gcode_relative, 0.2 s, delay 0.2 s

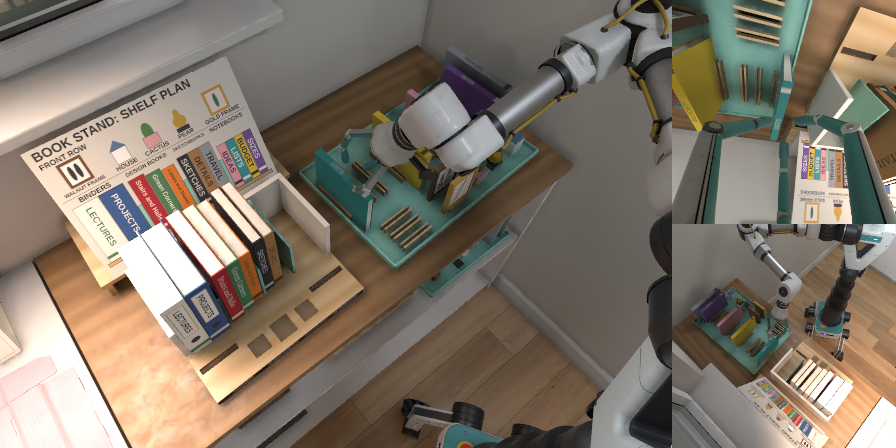R 524 -391 196, 47 -16 -87, 68 69 24, 40, tips 0 -26 200, 23 13 199, -23 13 199. Base. Camera 350 214 1007, 18 -49 -85, -94 -34 0

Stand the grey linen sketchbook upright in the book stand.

G91 G1 X-3.4 Y-47.3 Z-3.9 A0.9 B2.8 C2.0 S40.4
